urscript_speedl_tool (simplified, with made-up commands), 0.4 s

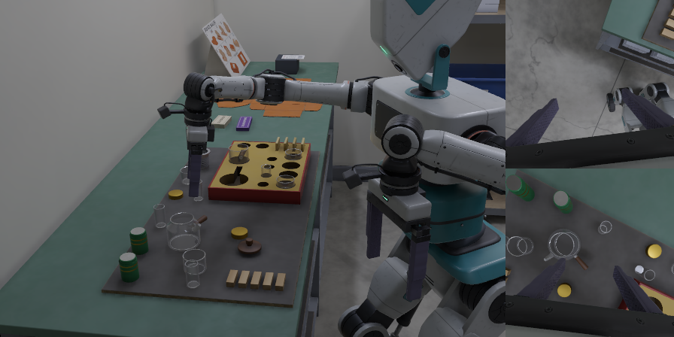R -178 659 1375, -13 99 -2, -13 0 99, 96. L 231 613 886, 0 100 0, -31 0 95, 128. Base. Camera 802, -1 41 91, 100 3 0

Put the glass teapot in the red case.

right: speedl(in_tool([0.063, -0.154, 0.064, 0.00, 0.07, -0.05]), a=5)
right: rq_move(64)
left: speedl(in_tool([0.000, 0.000, 0.000, 0.00, 0.00, 0.00]), a=5)
left: rq_move(0)
set_base([0.000, 0.000, 0.000])
